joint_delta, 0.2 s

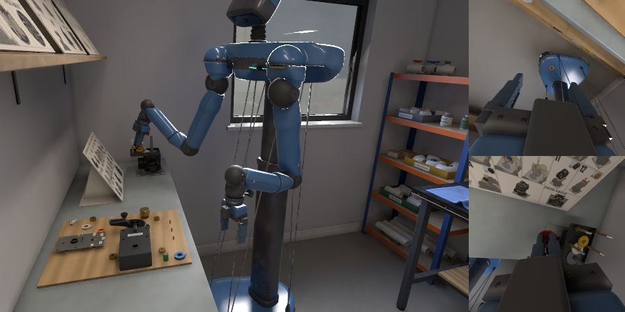R joints 59 18 115 3 -114 -64, 331 -622 1082, 20 -26 -94, 8 -96 28, 12. L joints 5 -20 131 0 -111 -5, 300 234 940, 0 0 -100, 0 -100 0, 94. Torso joints 774. Base. Camera 902 1006 1541, -58 -76 -30, -80 60 4

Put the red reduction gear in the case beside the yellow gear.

R538562437489503399489 L499500500499500501500 B500500500
